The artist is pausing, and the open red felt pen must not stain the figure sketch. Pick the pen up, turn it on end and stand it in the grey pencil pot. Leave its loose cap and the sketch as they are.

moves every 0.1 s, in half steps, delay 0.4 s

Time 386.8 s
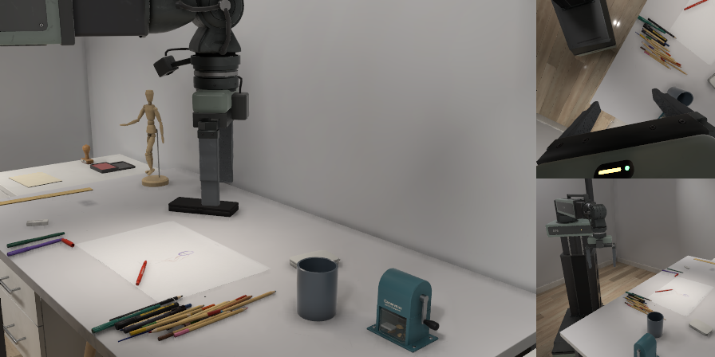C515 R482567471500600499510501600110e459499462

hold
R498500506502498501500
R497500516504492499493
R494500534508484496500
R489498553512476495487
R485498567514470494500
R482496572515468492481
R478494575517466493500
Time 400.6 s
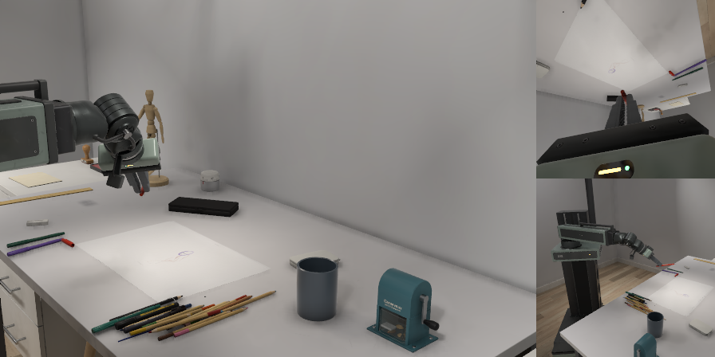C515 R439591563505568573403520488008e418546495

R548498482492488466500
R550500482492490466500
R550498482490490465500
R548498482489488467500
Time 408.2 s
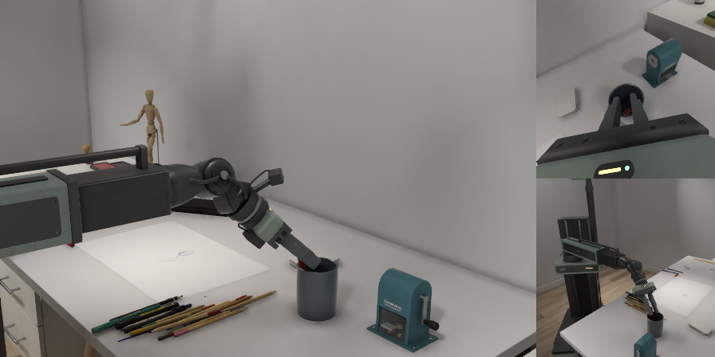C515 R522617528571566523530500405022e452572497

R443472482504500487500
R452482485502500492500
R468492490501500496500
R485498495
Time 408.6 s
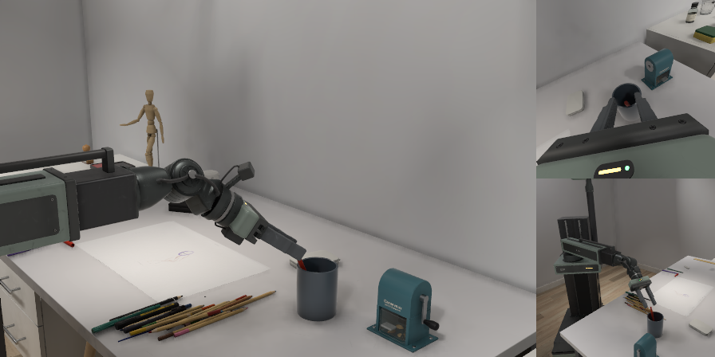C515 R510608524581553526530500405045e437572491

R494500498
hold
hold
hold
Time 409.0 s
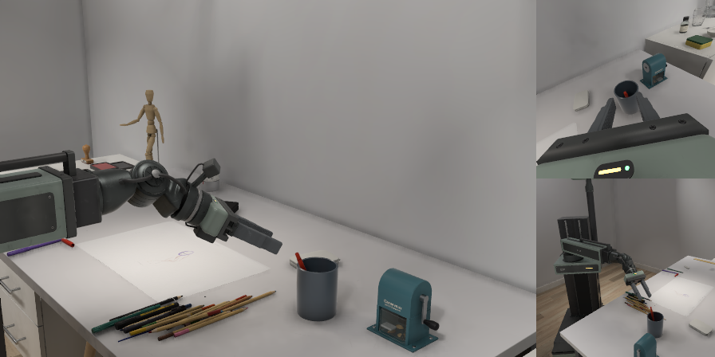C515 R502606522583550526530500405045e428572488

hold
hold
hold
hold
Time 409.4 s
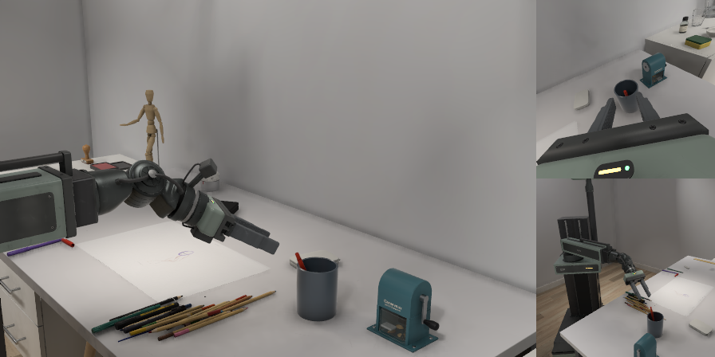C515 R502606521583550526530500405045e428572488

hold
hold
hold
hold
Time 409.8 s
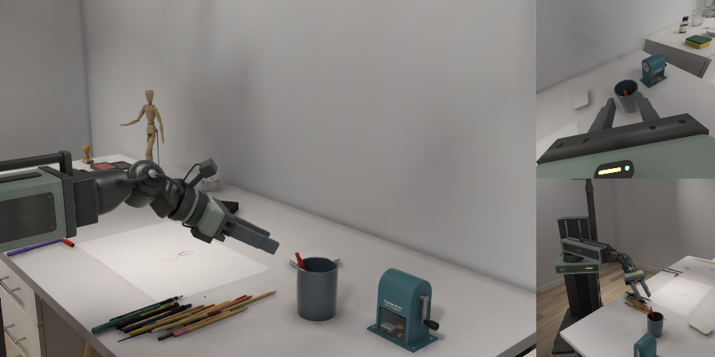C515 R502606521583550526530500405045e428572488

hold
hold
hold
hold
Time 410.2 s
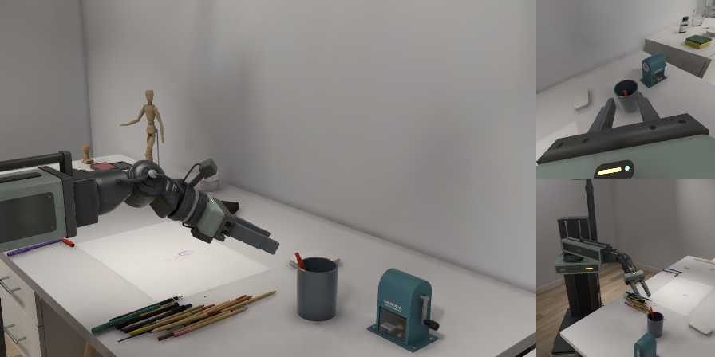C515 R502606521583550526530500405045e428572488

done
